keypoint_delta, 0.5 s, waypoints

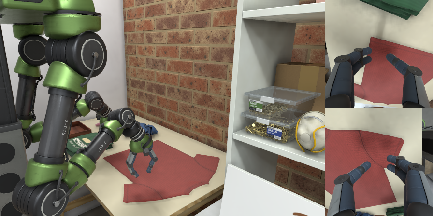R -81 489 839, 0 100 0, -91 0 -41, 36, tips 0 -27 145, 12 26 146, -12 26 146. L -270 490 1136, 0 100 0, 66 0 75, 33, tips 0 26 146, 12 -24 146, -12 -24 146. Base. Camera 587, 0 27 96, 100 0 0

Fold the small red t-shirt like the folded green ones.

R466544469500500507498500491t500500500i500500501m500500501 L498543493507500499495500498t500500499i500500500m500500500 B500500500
